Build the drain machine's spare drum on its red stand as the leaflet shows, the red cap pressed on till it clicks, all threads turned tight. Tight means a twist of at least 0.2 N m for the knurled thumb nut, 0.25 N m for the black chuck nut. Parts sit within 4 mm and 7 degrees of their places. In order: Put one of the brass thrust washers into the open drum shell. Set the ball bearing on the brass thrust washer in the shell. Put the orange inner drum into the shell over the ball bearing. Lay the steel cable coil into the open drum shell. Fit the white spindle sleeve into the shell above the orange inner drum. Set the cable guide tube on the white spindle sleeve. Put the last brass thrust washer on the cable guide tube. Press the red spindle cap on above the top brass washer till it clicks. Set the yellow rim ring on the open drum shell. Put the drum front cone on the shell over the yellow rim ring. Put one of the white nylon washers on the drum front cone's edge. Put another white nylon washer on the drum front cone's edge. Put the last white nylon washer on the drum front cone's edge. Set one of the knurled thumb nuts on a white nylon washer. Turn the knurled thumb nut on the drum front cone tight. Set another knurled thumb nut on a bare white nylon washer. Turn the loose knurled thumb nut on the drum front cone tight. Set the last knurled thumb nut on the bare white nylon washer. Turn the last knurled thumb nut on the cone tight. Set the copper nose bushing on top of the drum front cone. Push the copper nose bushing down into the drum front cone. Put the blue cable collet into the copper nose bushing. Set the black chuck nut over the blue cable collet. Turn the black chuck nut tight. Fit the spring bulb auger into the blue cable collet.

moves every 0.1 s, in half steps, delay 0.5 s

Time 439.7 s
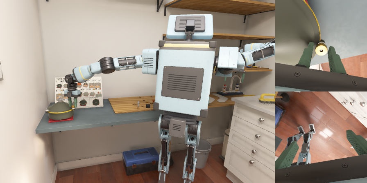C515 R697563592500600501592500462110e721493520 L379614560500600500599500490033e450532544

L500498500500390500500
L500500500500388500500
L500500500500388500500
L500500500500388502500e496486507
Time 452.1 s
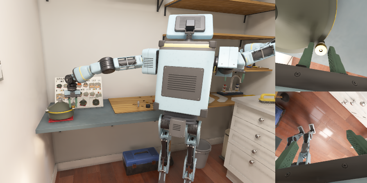C515 R697563592500600500592500462110e721492521 L379615560500600500586500551033e450532544

L500500500500388500500
L500500498500386500500
L500500500500388502500
L500500500499388502500
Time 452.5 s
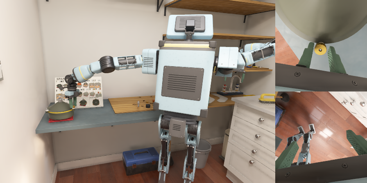C515 R697563592500600501592500462110e721493520 L380615560500600500521500598033e449531545

L500498500500388500500e497486511
L500498500500388500500
L500500500500388500500
L500500500499388502500
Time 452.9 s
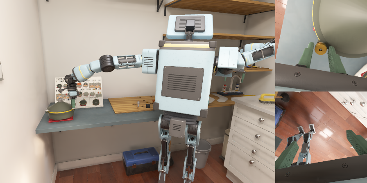C515 R697563592500600501592500462110e721493520 L379615561500600500441500581033e449529547

L500500498499388502500
L500500498500396500500e497488513
L500500500500434500500
L500500502500476500500
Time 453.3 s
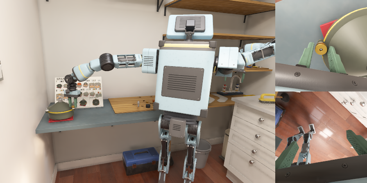C515 R697563592500600501592500462110e721493520 L379615560500600500401500511033e448527548

hold
hold
L500500500500546500479e505512486
L500500500500592500500
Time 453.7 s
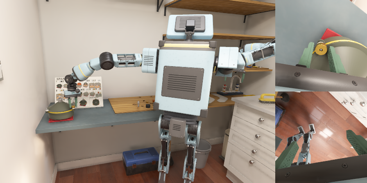C515 R697563592500600501592500462110e721493520 L379615560500600500424500436033e447525550

L500500500500612500500
L500502500500614498500
L500502502501612498500
L500502502501606498500
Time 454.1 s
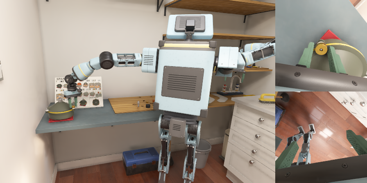C515 R697563592500600501592500462110e721492521 L379615561500600500431500428033e447524551

L500502500500580500500
L500502500500554500500
L500502502500540498500
L500500502500538498500
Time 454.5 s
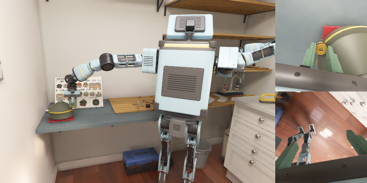C515 R697563592500600501592500462110e721493520 L379615560500600499400500494024e448527547

L500500502500538500500e499498502
L500500500500542500500
L500500502502566500500
L500502502501594498500
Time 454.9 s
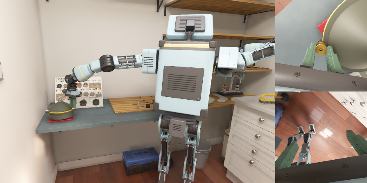C515 R697563592500600501592500462110e721493520 L379615560500600500415500552024e449529546

L499502502500610498500
L499502502500608500500e500504498
L499502502500582500500
L499502502500554500500
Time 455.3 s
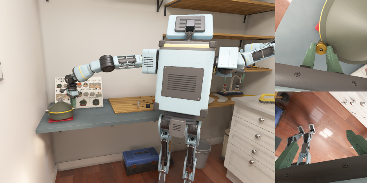C515 R697563592500600500592500462110e721493520 L379615560500600500434500575023e449530546

L499500502500540500500
L499500502500538500500
L499500502502536500500
L499500502502542500500
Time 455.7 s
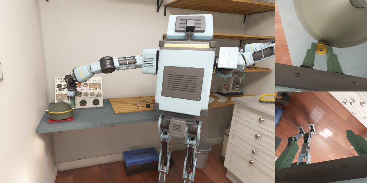C515 R697563592500600501592500462110e721493520 L380615560500600500502500600023e449531545

L499502502500568498500
L499502502500596498500
L499502504502610500500
L499502504502612500500e500500498
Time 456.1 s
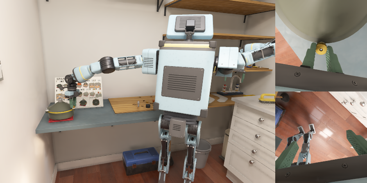C515 R697563592500600501592500462110e721493520 L379615560500600499537501593023e450532544

L499502504501612498500
L499502504501612498500
L499502504501612498500e502502501
L501502504502612500500
